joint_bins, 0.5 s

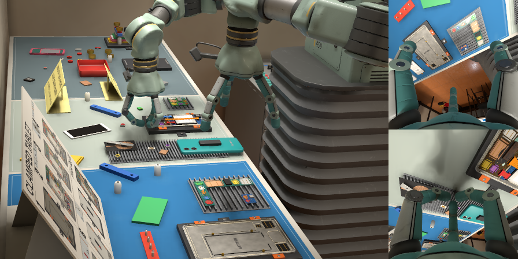R joints 84 28 -96 89 -120 95 39, 521 -113 44, -5 7 -100, -99 11 6, 10, tips 0 -14 132, 11 6 132, -11 6 132. L joints 114 55 -102 121 -110 109 -61, 409 263 221, 0 0 -100, 0 -100 0, 142, tips 0 82 147, 71 -41 147, -71 -41 147. Torso joints 359. Base. Camera 786 1410 696, -23 -89 -39, -97 22 6

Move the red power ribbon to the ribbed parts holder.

122 156 134 176 106 137 217 22 128 128 128 129 129 128 128 128 128 128 128 128 128 128 128 128 255 128 128 128 128 128 128 128 128 128 128 128 128 128
